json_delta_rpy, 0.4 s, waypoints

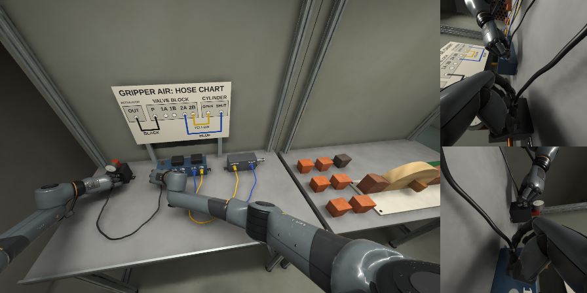R 659 197 44, 68 1 -73, 18 97 18, 3, tips 17 31 108, 25 57 109, 6 45 64, -14 42 57. L 665 421 45, 70 -6 -72, -10 98 -18, 3, tips 16 -31 107, 25 -57 109, 6 -45 64, -14 -43 56. Base. Camera 131 -14 651, 76 -13 -63, -17 -99 0

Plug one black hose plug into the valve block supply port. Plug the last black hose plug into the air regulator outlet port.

{"right": {"position": {"x": 15.6, "y": -2.4, "z": -2.2}, "rotation": {"roll": -0.2, "pitch": -1.0, "yaw": 0.0}, "grip": 0.00, "thumb": {"thumb_x": 4.0, "thumb_y": 24.0, "thumb_z": -12.0}, "index": {"index_x": -2.0, "index_y": -22.0, "index_z": -18.0}, "middle": {"middle_x": 0.0, "middle_y": 0.0, "middle_z": 0.1}, "ring": {"ring_x": -0.1, "ring_y": -0.1, "ring_z": 0.0}}, "left": {"position": {"x": 14.1, "y": -0.9, "z": -2.0}, "rotation": {"roll": 0.0, "pitch": 0.1, "yaw": 0.2}, "grip": 0.00, "thumb": {"thumb_x": 5.5, "thumb_y": -22.4, "thumb_z": -11.5}, "index": {"index_x": -2.0, "index_y": 23.9, "index_z": -19.1}, "middle": {"middle_x": 0.0, "middle_y": 0.0, "middle_z": -0.1}, "ring": {"ring_x": 0.2, "ring_y": 0.4, "ring_z": 0.3}}}
